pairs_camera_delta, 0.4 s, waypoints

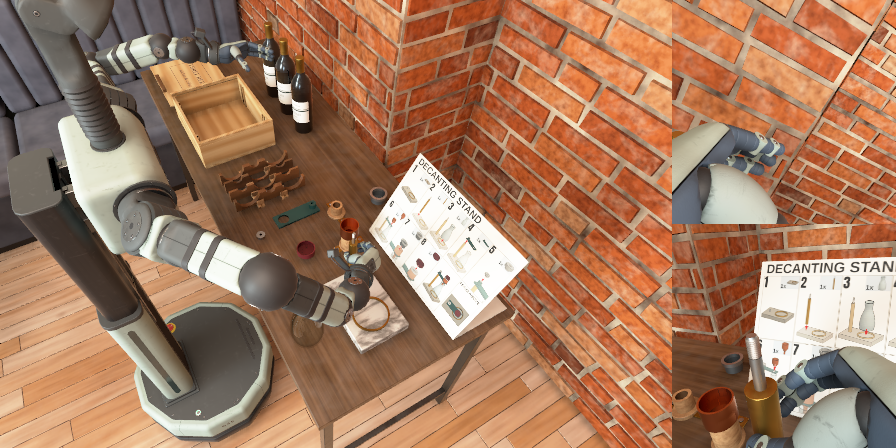R 47 68 1118, -40 -18 90, 87 -39 31, 24, tips 12 20 104, 20 56 105, 5 56 105, -9 34 56. L -217 -461 1252, 81 55 -20, -57 65 -50, 81, tips 13 10 103, 18 -89 104, 3 -89 105, -11 -90 102. Base. Camera 1112, 1 -63 -78

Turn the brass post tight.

R: position x=+0 y=+0 z=+0 rotation rx=+0.1 ry=+0.2 rz=+0.1 grip=-5 thumb thumb_x=+0 thumb_y=-1 thumb_z=+0 index index_x=+0 index_y=-7 index_z=+0 middle middle_x=+0 middle_y=-6 middle_z=+0 ring ring_x=+0 ring_y=+0 ring_z=+0 | base forward=+0 left=+0 turn_left=+0.0
